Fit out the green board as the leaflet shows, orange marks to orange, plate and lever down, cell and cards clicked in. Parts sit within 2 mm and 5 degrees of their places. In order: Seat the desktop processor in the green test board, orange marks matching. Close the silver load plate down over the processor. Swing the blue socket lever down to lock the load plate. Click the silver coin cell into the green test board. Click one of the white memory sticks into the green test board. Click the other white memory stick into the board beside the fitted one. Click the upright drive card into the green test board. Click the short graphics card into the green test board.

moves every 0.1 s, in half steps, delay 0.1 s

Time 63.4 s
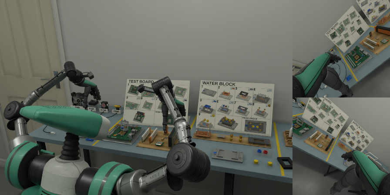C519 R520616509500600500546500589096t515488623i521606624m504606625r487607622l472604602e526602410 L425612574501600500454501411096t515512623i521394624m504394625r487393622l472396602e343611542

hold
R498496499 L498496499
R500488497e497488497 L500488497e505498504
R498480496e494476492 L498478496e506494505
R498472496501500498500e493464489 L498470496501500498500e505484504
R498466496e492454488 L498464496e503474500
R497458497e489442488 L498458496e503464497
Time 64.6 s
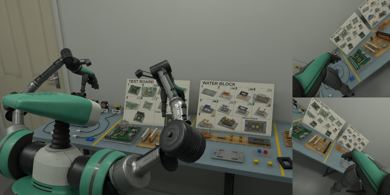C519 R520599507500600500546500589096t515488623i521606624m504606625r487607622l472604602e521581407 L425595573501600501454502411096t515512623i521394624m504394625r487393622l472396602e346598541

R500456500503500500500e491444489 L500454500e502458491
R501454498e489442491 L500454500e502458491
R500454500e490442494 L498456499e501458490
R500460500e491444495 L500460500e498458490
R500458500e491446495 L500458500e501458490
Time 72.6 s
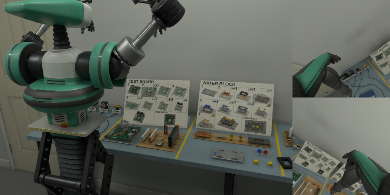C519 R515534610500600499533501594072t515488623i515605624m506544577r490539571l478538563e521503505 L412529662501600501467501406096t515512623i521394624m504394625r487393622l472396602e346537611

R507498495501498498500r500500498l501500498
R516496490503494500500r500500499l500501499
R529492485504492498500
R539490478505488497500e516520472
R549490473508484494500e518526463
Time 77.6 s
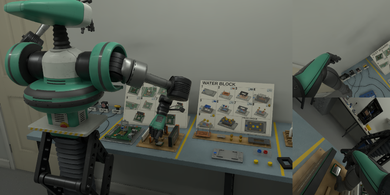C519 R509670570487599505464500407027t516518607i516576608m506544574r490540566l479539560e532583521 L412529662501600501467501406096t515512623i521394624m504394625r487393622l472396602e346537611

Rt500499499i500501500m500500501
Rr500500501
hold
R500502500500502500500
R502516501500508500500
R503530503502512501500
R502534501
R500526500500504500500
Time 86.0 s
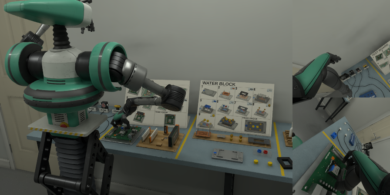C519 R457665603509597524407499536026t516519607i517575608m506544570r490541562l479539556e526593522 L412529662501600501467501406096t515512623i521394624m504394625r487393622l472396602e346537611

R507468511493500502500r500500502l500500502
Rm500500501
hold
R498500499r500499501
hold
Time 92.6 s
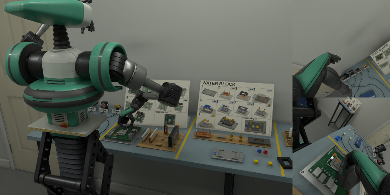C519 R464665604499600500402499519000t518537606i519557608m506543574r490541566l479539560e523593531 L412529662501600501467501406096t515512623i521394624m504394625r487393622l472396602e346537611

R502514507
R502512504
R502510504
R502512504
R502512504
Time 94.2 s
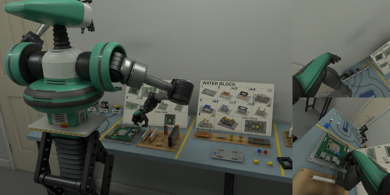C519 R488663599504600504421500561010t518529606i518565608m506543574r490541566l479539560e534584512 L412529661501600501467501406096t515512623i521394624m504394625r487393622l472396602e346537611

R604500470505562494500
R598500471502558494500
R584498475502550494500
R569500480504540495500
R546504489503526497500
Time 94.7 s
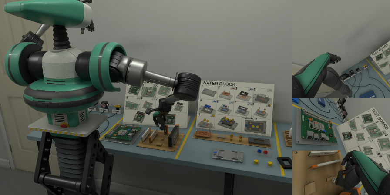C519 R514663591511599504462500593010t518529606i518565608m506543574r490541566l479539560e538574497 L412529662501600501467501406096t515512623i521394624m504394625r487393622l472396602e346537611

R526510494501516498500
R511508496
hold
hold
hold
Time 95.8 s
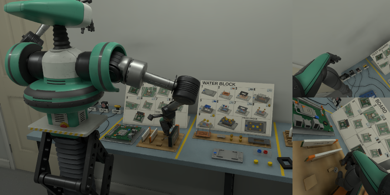C519 R521672590513599503476500597010t518529606i518565608m506543574r490541566l479539560e536577496 L412529662501600501467501406096t515512623i521394624m504394625r487393622l472396602e346537611

R498524499
R500522500
R500520500
R500512497
R500504500m500501501
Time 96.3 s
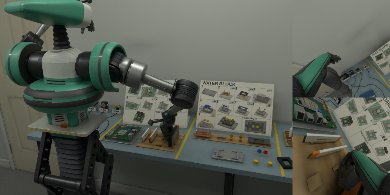C519 R521679590513599503476500597010t518529606i518565608m506543574r490541566l479539560e535582498 L412529662501600501467501406096t515512623i521394624m504394625r487393622l472396602e346537611

R500502500
hold
Rt500503500i500498500
Rt500505500i500495500
hold
Ri501496500
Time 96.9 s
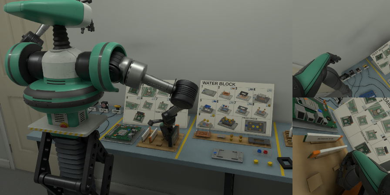C519 R521679590513599503476500597007t518531606i518563607m506543574r490541566l479539560e535582498 L412529662501600501467501406096t515512623i521394624m504394625r487393622l472396602e346537611

Rt500500499i500499499m500500499
Rt500502498i500497498m500500497r500500497l500500498
Rl501500497
Rt501503499i501496499m500500497r500500497
Rm500500497r500500497l501501498
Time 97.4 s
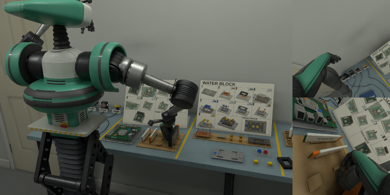C519 R521679590513599503476500597006t517531606i518562607m506543572r490541564l479539558e535582498 L412529662501600501467501406096t515512623i521394624m504394625r487393622l472396602e346537611

Rm500500497r500500497l500500498
Rm500500497r500500497l500500498
Rm500500497r500500497l500500498
hold
R500482500m500501498r500501498l500501498
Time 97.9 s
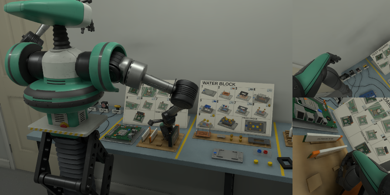C519 R521679590513599503476500597006t518531606i518562607m506544567r490540560l479540555e535582498 L412529662501600501467501406096t515512623i521394624m504394625r487393622l472396602e346537611

R500452500
R490422502500492500500t500504498m500501498r500501499
R473406504500482500500
R449416504502466501500
R422442505502448501500
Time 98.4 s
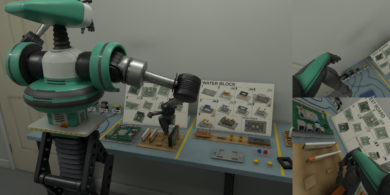C519 R518665590513599504471500596007t518532606i518562608m506545564r490541558l478541553e537574495 L412529662501600501467501406096t515512623i521394624m504394625r487393622l472396602e346537611

R407470511500438500500
R402490517500434500500e497522544
R407498529499434502500
R413500541499432502500
R415500554500432500500
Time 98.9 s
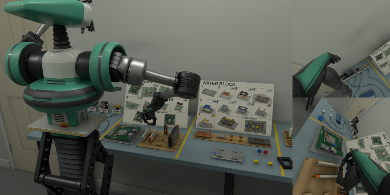C519 R496657594509599510426500568007t518532606i518562608m506545564r490541558l478541553e537575503 L412529662501600501467501406096t515512623i521394624m504394625r487393622l472396602e345537611

R420500566500434500500
R428506573500436500500
R434514572500440500500
R448530558502454501500
R469546534502472501500
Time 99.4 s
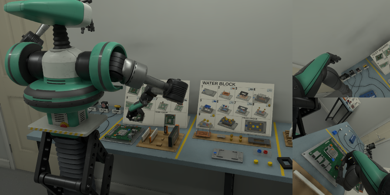C519 R476658611502599513401500515007t518532606i518562608m506545564r490541558l478541553e527588529 L412529662501600501467501406096t515512623i521394624m504394625r487393622l472396602e345537611

R487550512501486498500
R496540502
R500524500t500503499i500497499m500500501
Rt500502499m500499502r500500501l500500501
R500502500m500499503r500500502
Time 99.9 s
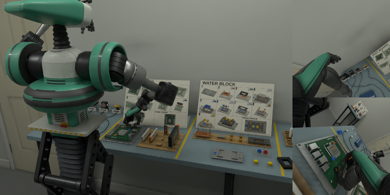C519 R471669616500599513400500501007t518532606i518562608m506545564r490541558l478541553e519594537 L412529662501600501467501406096t515512623i521394624m504394625r487393622l472396602e345537611

R500500500l501500502
Rm500500502
hold
hold
R501504498
R501510498
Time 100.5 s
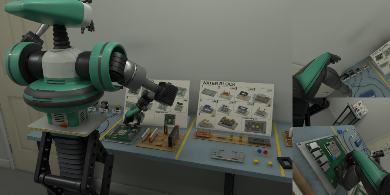C519 R472669616500599514400500502006t518531606i518562608m506544568r490541560l479541555e519594537 L412529662501600501467501406096t515512623i521394624m504394625r487393622l472396602e345537611

R500514497
R500512497
R500512497
R501510498
R501506498
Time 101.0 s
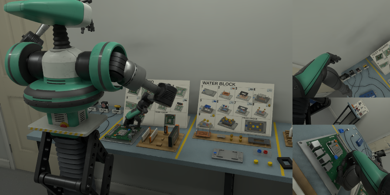C519 R472672615500599514400500502006t518531606i518562608m506544568r490541560l479541555e518595537 L412529662501600501467501406096t515512623i521394624m504394625r487393622l472396602e345537611

R500502500
hold
hold
Ri500498499
Rt500501500i500499500
Rt500499500i500501500
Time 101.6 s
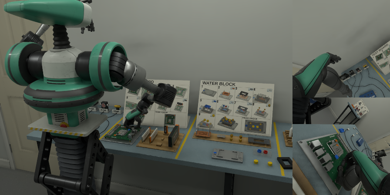C519 R472673615500599514400500502006t518531606i518562608m506544568r490541560l479541555e517596537 L412529662501600501467501406096t515512623i521394624m504394625r487393622l472396602e345537611

Rt500498500
Rt500497500i500503500
hold
Rt500499500m500500501r500500501l500500501
Rm500500503r500499503l500500502
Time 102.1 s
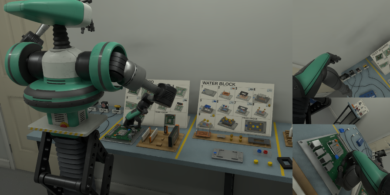C519 R472673615500599514400500502011t518529607i518564608m506544568r490541560l479541555e517596537 L412529662501600501467501406096t515512623i521394624m504394625r487393622l472396602e345537611

Rm500500505r500498503
Rr500499503l500500502
R500498500m500500503
R500492500r500500502l500500501
R500488500r500500502l500499501
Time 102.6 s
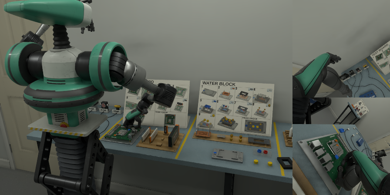C519 R472673615500599514400500502011t518529607i518565608m506544573r490540564l479541557e517596537 L412529662501600501467501406096t515512623i521394624m504394625r487393622l472396602e345537611

R500490500m500500501
Rl500499501
hold
hold
R500500500494500500500t499505500i500495500l500500501
R500500503489500501500
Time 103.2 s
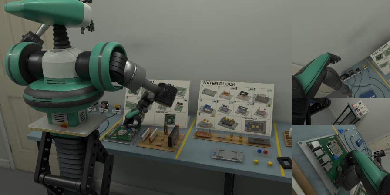C519 R472671615500599514400500502011t518529607i518565608m506544574r490540566l478539559e518595537 L412529662501600501467501406096t515512623i521394624m504394625r487393622l472396602e345537611

R499502504489500501500t500504500i501495500
R500502503490500499500t500502500i500496500
Ri500497500
R500500500497500500500t500502500
R500508497
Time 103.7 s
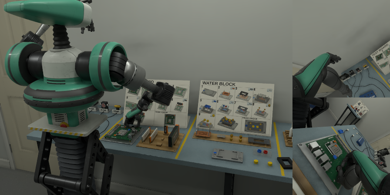C519 R472672616500600506400500502002t517534607i518558608m506544574r490540566l478540560e516595541 L412529662501600501467501406096t515512623i521394624m504394625r487393622l472396602e345537611

R503514497t501502498i501496498m500500499r500500499l501500499
R504516495t500501500i500499500m499500500r499500500l501500500e500500503
R504514495t500501499i500498499
R504512495t501504498i501496498m500500498r500501498l500500498
R504512495t501508497i501492497m501500497r500500497
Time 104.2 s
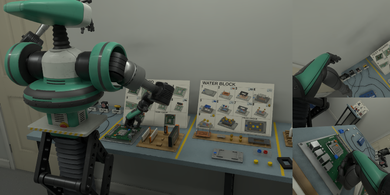C519 R472673615499600505400499502000t517536605i519556606m506543574r490540566l479540559e515595541 L411529662501600501467501406096t515512623i521394624m504394625r487393622l472396602e346537611

Rt501507497i501493498m501500497l501500497
Rt501504499i501496499m500500497r500500497l501500498
Rt500501500i500499501m500500497r500500497l501501498
Rt500500501i500500502m500500497l500500498
R505504497t500499501i499501502r500500498l500500498
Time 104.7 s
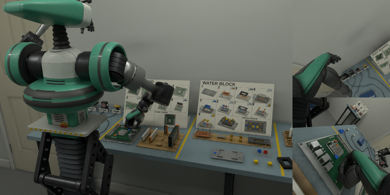C519 R472674615499600505400499502000t518541603i520552605m506544569r490540561l479540556e515595541 L411529662501600501467501406096t515512623i521394624m504394625r487393622l472396602e346537611

R503484500t500497502i499504502m499500500r500501500l501500500
R502460501t500492502i499508502m500499503r500500503l501499502
R502442501t500490502i499510501m500500505r500500504l501498503
R505438494i499508501m500500505r500499503l500498503
R505446491m500501504r500500502l500500502
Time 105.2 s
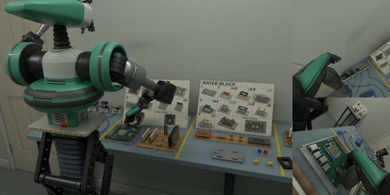C519 R472667615499600505400499502003t518534606i518560607m506543571r490540563l479539556e518593540 L412529662501600501467501406096t515512623i521394624m504394625r487393622l472396602e346537611

R505460491t500498500r500500502l500500501
R504478495l500501501
Rr500501501
Rl500501501
Rl500500501
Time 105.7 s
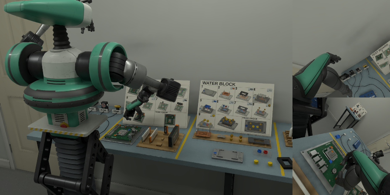C519 R473658613499600505400499501010t518529606i518565608m506544574r490540566l479539559e522589538 L412529662501600501467501406096t515512623i521394624m504394625r487393622l472396602e346537611

hold
Rt500497504i499504506m499500504
Rt500487514i498517515m499503520
Rt500472518i503531517m498524542
Rt499466512i505533509m498548544
Rt498472503i506521501m501557528
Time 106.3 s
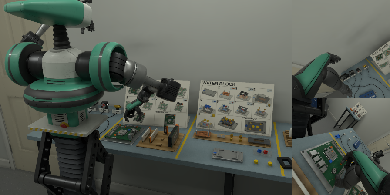C519 R473658614499600505400499501035t518515621i516584624m505548598r490540566l479539560e522590538 L412529662501600501467501406096t515512623i521394624m504394625r487393622l472396602e346537611

Rt498485498i504509498m502537508
Rm502519500
hold
Ri501502499
R501500498500502500500t499503501i501498500m500497500
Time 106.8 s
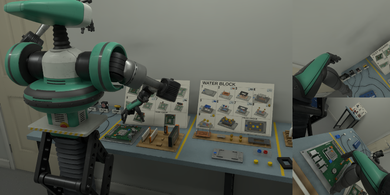C519 R473658614499600505400499501096t516488623i523603625m506605626r490540566l479539560e522590538 L412529662501600501467501406096t515512623i521394624m504394625r487393622l472396602e346537611

R505500497500518500500t499508501i501493500m500491500
R512500492500536500500t500511502i500491500m500489500
R516500487500552500500t500512501i500493499m500489500e533488452
R519500484499562502500t500511500i500492499m500488500e535484446
R519500484500566503500t500509500i500490500m500488500e531484445
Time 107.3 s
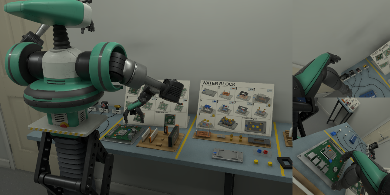C519 R475659612501600505403500524080t515499625i523592626m506595625r490540566l479539560e526589531 L412529662501600501467501406096t515512623i521394624m504394625r487393622l472396602e346537611

R519502484500566503500t500509500i500489500m500488500
R519500484500566500500t500510500i500489500m500488500
R519502484499566502500t500509500i500489500m500488500
R517500486499566502500t500509500i500488500m500488500
R519502484499566502500t500509500i500489500
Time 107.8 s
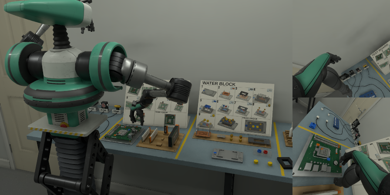C519 R481659608502600503433499574047t515514625i524576626m506575626r490540566l479539560e532585518 L412529662501600501467501406096t515512623i521394624m504394625r487393622l472396602e345537611

R519502484499568502500t500510500i500494500m500494500
R520502486499568502500t500504499i500496499m500497499
R520500486500568500500t502519495i499489497m500488496r500500498l500501498
R520500486500568500500t500504500i500499500m500499500r499500500l501500500
R520502486498568499500t501511498i499496499m500496499r500500499l500500499
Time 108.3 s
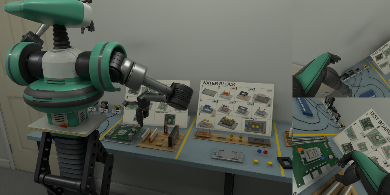C519 R485659604502600501487499599020t515528624i523563625m506563624r490540565l479539559e531589509 L412529662501600501467501406096t515512623i521394624m504394625r487393622l472396602e345537611

R519502487498568499500t499495502i501505501m500505502r500500501l500500501
R520502486500568500500r500500501e479530503
R520502486500568500500e479528509
R520502486500568500500
R520502486500566500500
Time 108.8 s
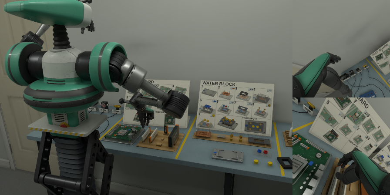C519 R491660600501600500546499589020t515529624i524564625m506565625r490540566l478539559e526596508 L412529662501600501467501406096t515512623i521394624m504394625r487393622l472396602e346537611

R520502486498566499500
R519502484497568500500
R519502484499568502500
R519502484500568500500e466528521
R520502486498566499500e467526524
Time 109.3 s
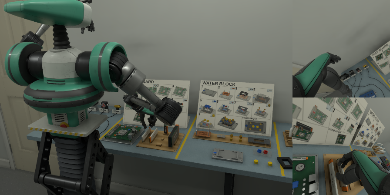C519 R496660596500600500589500546021t515529625i524565625m506565625r490540566l478539559e518605511 L412529662501600501467501406096t515512623i521394624m504394625r487393622l472396602e346537611

R519502487500566500500e465526526
R517502486500566500500e463524521
R516502487499562502500e475512526
R513500490499554502500e525466548
R513502490500544500500e556438558
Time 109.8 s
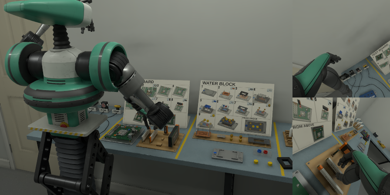C519 R501661593499600501599501489021t515529625i524565625m506565625r490540566l478539559e510611517 L412529662501600501467501406096t515512623i521394624m504394625r487393622l472396602e345537611

R515506492498532499500e542450541
R510512495499518502500e513480519
R503510497499508502500e503494505
hold
hold
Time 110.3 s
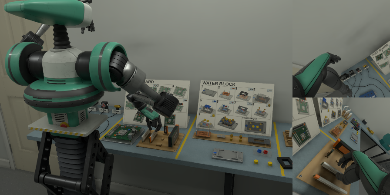C519 R503663591499600500593501464021t515529625i524565625m506565625r490540566l478539559e518602525 L412529662501600501467501406096t515512623i521394624m504394625r487393622l472396602e346537611

hold
hold
R503512500
R503524500501500498500
R501528498
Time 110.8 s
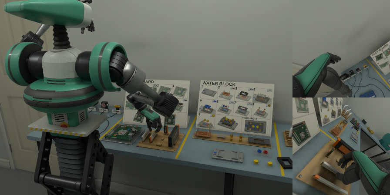C519 R504664591499600500593501464021t515529625i524565625m506565625r490540566l478539559e518602525 L412529662501600501467501406096t515512623i521394624m504394625r487393622l472396602e346537611

R498522499
R498514499
hold
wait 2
Rt500506500i500496500m500495500
hold
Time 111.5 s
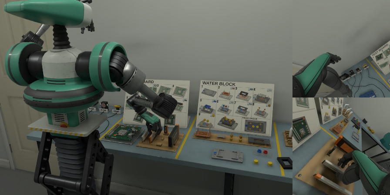C519 R504668591500600501593500464021t515529625i524565625m506565625r490540566l478539559e516604525 L412529662501600501467501406096t515512623i521394624m504394625r487393622l472396602e346537611

Rt500506500i500496500m500495500
Rt500505500i500496500m500495500
Rt500505500i500496500m500495500
Rt500505500i500496500m500494500
Rt500500499i500495500m500499499
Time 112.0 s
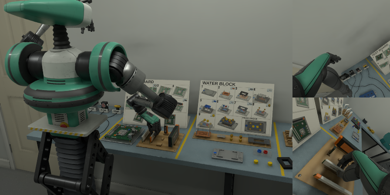C519 R504668591500600501593500464006t515537625i524558625m506557626r490540566l478539559e516604525 L412529662501600501467501406096t515512623i521394624m504394625r487393622l472396602e346537611

Rt500500499i500495500m500500499
Rt500505499i499500500m500498499
Rt501513497i499498499m500494498r500500499l500500499
Rt502520494i498495497m500491497r500500497l501500497
Rt502522492i498491496m499489495
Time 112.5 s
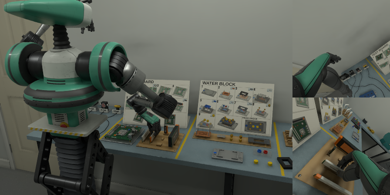C519 R504668591500600501593500464003t515537625i524556626m506556626r490540566l478539559e516604525 L412529662501600501467501406096t515512623i521394624m504394625r487393622l472396602e346537611

Rt502520492r500500497l501501497
Rr500500497l501500498
Rl500500498
Rr500500497l500500498
hold
R500484500r500501497l500501498
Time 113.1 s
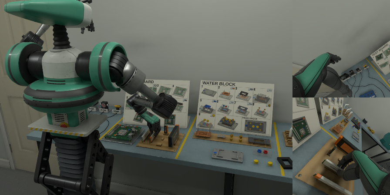C519 R504668591500600501593500464002t515539625i524556625m506556626r490540560l479540554e516604525 L412529662501600501467501406096t515512623i521394624m504394625r487393622l472396602e346537611

R500454500
R493432505500490500500e526468509
R481426510500470500500r500501498l500501498e534456516
R471442515500452500500e528460513
R465472517500442500500e519474506
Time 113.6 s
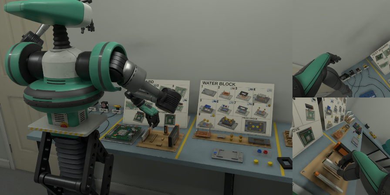C519 R501655592500600501597500478002t515539625i524556625m506556626r490541557l478541552e521598526 L412529662501600501467501406096t515512623i521394624m504394625r487393622l472396602e346537611

R460492519500438500500t502519493m500488494r499502499
R458500519499436502500
R459500520500434500500
R461498522500434500500
R459498520500434500500
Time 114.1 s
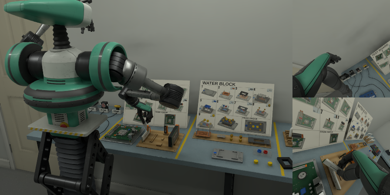C519 R491653597500600500594500534002t516539625i524556625m508555626r490543556l478542551e524593527 L412529662501600501467501406096t515512623i521394624m504394625r487393622l472396602e346537611

R458500519500436500500e515478497
R459500518500436500500
R459498518502436501500
R460500516500434503500
R459500515500434503500
